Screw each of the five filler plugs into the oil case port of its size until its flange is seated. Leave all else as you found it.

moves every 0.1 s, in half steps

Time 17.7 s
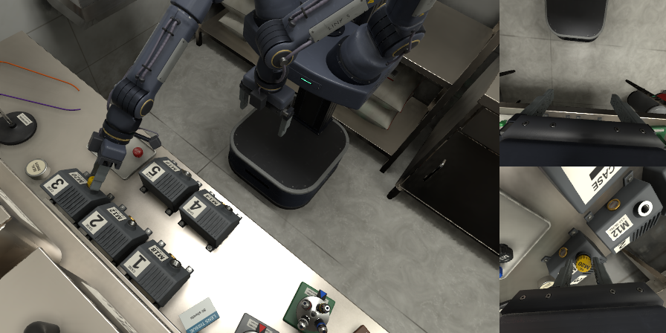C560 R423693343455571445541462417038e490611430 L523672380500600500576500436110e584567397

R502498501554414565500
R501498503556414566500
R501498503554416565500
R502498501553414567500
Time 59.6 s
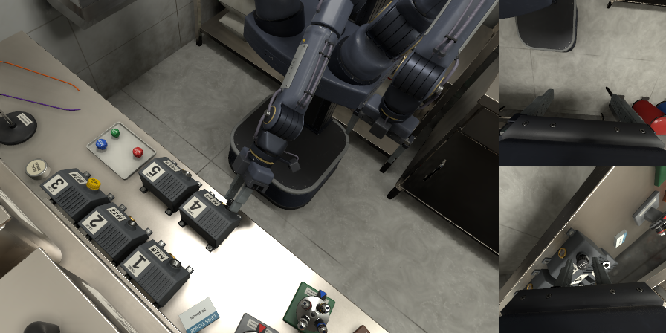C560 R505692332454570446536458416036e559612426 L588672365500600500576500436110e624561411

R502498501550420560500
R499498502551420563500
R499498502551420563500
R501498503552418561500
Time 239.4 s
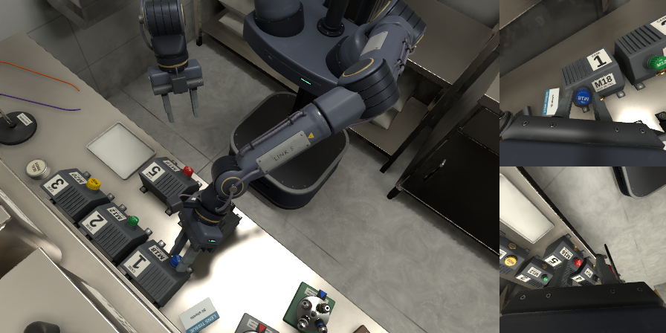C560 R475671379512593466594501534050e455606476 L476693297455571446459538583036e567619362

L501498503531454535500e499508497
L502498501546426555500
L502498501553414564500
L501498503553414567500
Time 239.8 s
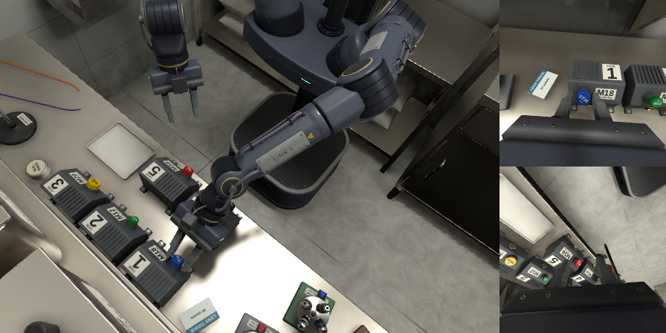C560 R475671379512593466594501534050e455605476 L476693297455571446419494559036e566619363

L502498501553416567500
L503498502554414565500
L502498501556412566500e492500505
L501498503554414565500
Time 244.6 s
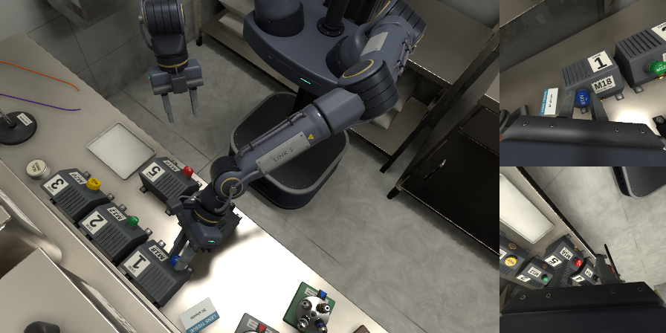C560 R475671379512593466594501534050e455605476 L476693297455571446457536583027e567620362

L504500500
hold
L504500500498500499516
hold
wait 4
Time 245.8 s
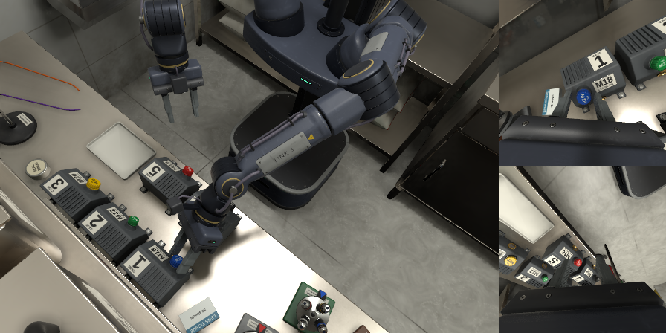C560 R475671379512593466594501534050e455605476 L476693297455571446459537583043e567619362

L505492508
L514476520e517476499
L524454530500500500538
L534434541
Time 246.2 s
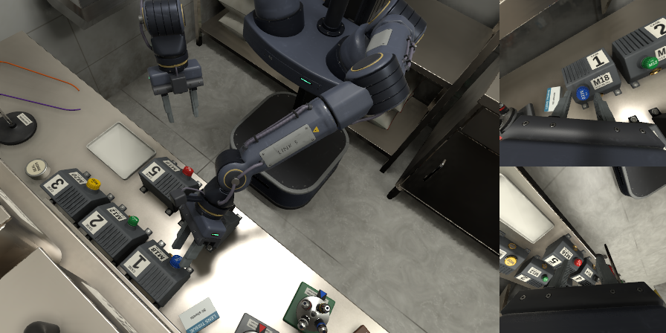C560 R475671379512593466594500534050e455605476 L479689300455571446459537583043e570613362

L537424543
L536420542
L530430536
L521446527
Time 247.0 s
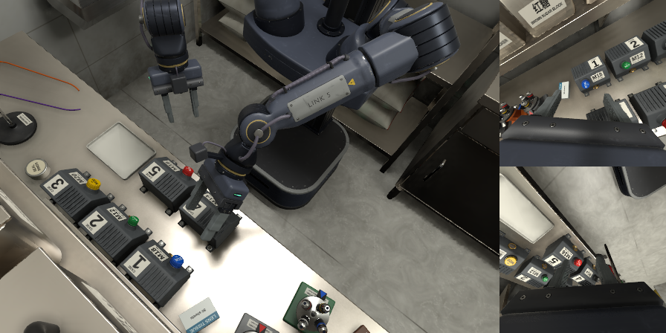C560 R475671379512593466594501534050e455605476 L488668311455571446459537583081e581594368

hold
hold
hold
L500500500
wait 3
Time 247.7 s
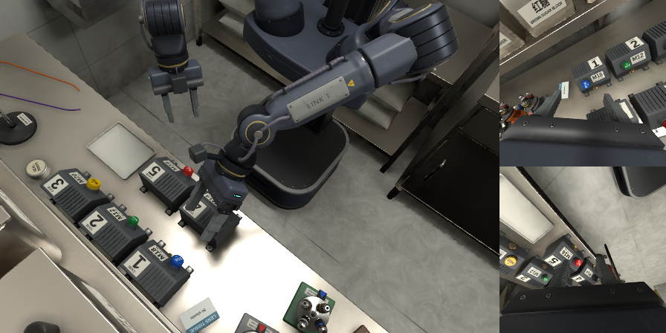C560 R475671379512593466594501534050e455605476 L487668311455571446459537583081e581594368

hold
hold
hold
hold
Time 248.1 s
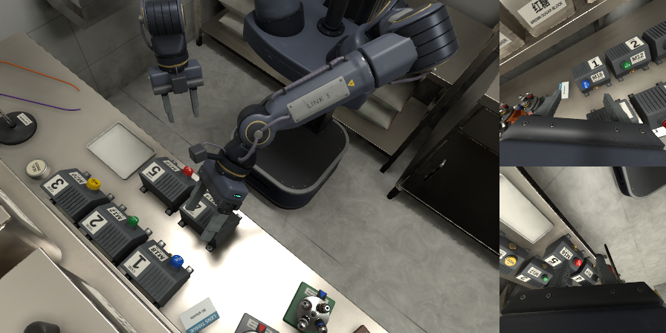C560 R475671379512593466594501534050e455605476 L487668311455571446459537583081e581594368

hold
hold
hold
hold
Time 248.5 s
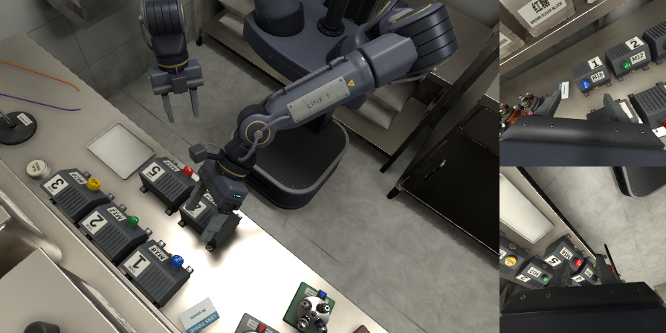C560 R475671379512593466594501534050e455605476 L487668311455571446459537583081e581594368

done
